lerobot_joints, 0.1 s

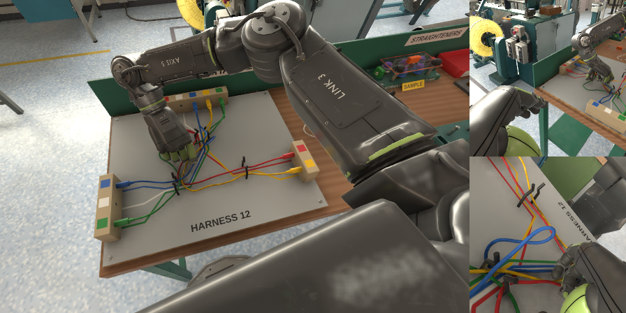R joints 95 2 -115 64 -49 99 41, 427 -24 23, 0 0 -100, -97 -25 0, 27, tips 16 18 107, 16 76 107, 6 44 74, -10 40 66, -21 39 60. L joints -34 109 31 61 160 -96 -42, 395 457 257, -34 -51 -79, -77 64 -8, 96, tips 15 12 123, 21 -106 124, 4 -106 125, -13 -107 122, -28 -104 102. Torso joints 411. Base. Head -23 57. Camera 88 -24 487, 50 -22 -84, -39 -92 0
{"right_j1.pos": 95.4, "right_j2.pos": 1.8, "right_j3.pos": -114.6, "right_j4.pos": 63.6, "right_j5.pos": -49.0, "right_j6.pos": 98.6, "right_j7.pos": 40.8, "right_grip.pos": 28, "right_thumb_x.pos": 16.2, "right_thumb_y.pos": 18.2, "right_thumb_z.pos": 106.5, "right_index_x.pos": 16.2, "right_index_y.pos": 75.7, "right_index_z.pos": 107.2, "right_middle_x.pos": 6.0, "right_middle_y.pos": 43.8, "right_middle_z.pos": 74.3, "right_ring_x.pos": -9.8, "right_ring_y.pos": 40.2, "right_ring_z.pos": 65.9, "right_little_x.pos": -21.3, "right_little_y.pos": 39.1, "right_little_z.pos": 59.7, "left_j1.pos": -33.5, "left_j2.pos": 108.5, "left_j3.pos": 31.0, "left_j4.pos": 61.0, "left_j5.pos": 159.6, "left_j6.pos": -96.2, "left_j7.pos": -41.6, "left_grip.pos": 100, "left_thumb_x.pos": 15.0, "left_thumb_y.pos": 12.0, "left_thumb_z.pos": 123.1, "left_index_x.pos": 21.1, "left_index_y.pos": -105.7, "left_index_z.pos": 124.2, "left_middle_x.pos": 4.0, "left_middle_y.pos": -106.2, "left_middle_z.pos": 125.3, "left_ring_x.pos": -12.5, "left_ring_y.pos": -106.9, "left_ring_z.pos": 121.5, "left_little_x.pos": -28.1, "left_little_y.pos": -104.4, "left_little_z.pos": 102.2, "t1.pos": 410.6, "forward.pos": 0.0, "left.pos": 0.0, "turn_left.pos": 0.0, "pan.pos": -22.8, "tilt.pos": 56.6}

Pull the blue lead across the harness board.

{"right_j1.pos": 95.5, "right_j2.pos": 1.9, "right_j3.pos": -114.5, "right_j4.pos": 63.6, "right_j5.pos": -48.9, "right_j6.pos": 98.8, "right_j7.pos": 40.8, "right_grip.pos": 28, "right_thumb_x.pos": 16.2, "right_thumb_y.pos": 18.8, "right_thumb_z.pos": 107.3, "right_index_x.pos": 16.0, "right_index_y.pos": 75.6, "right_index_z.pos": 107.2, "right_middle_x.pos": 5.7, "right_middle_y.pos": 44.0, "right_middle_z.pos": 74.3, "right_ring_x.pos": -9.8, "right_ring_y.pos": 40.2, "right_ring_z.pos": 66.0, "right_little_x.pos": -21.0, "right_little_y.pos": 39.3, "right_little_z.pos": 59.2, "left_j1.pos": -33.6, "left_j2.pos": 108.6, "left_j3.pos": 31.0, "left_j4.pos": 61.0, "left_j5.pos": 159.6, "left_j6.pos": -96.2, "left_j7.pos": -41.6, "left_grip.pos": 100, "left_thumb_x.pos": 15.0, "left_thumb_y.pos": 11.9, "left_thumb_z.pos": 123.1, "left_index_x.pos": 21.1, "left_index_y.pos": -105.6, "left_index_z.pos": 124.2, "left_middle_x.pos": 4.0, "left_middle_y.pos": -106.2, "left_middle_z.pos": 125.3, "left_ring_x.pos": -12.6, "left_ring_y.pos": -106.9, "left_ring_z.pos": 121.5, "left_little_x.pos": -28.2, "left_little_y.pos": -104.4, "left_little_z.pos": 102.2, "t1.pos": 410.6, "forward.pos": 0.0, "left.pos": -0.1, "turn_left.pos": 0.0, "pan.pos": -22.7, "tilt.pos": 56.6}
